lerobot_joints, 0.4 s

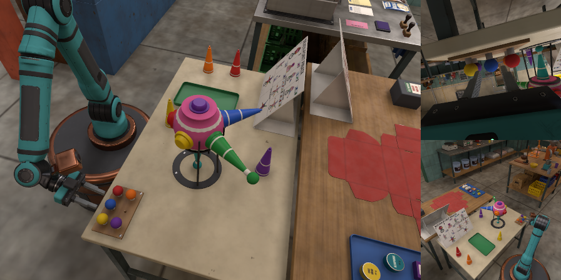R joints 116 8 129 82 70 -134, 5 -598 56, 78 -53 -34, 56 83 0, 43. Base. Camera 179 -1126 928, 25 59 -77, 94 -33 6
{"j1.pos": 115.5, "j2.pos": 7.6, "j3.pos": 129.4, "j4.pos": 82.1, "j5.pos": 70.1, "j6.pos": -134.0, "grip.pos": 39, "forward.pos": 0.0, "left.pos": 0.0, "turn_left.pos": 0.0}

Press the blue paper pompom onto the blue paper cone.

{"j1.pos": 110.7, "j2.pos": 7.6, "j3.pos": 131.6, "j4.pos": 90.7, "j5.pos": 62.9, "j6.pos": -135.8, "grip.pos": 39, "forward.pos": 0.0, "left.pos": 0.0, "turn_left.pos": 0.0}
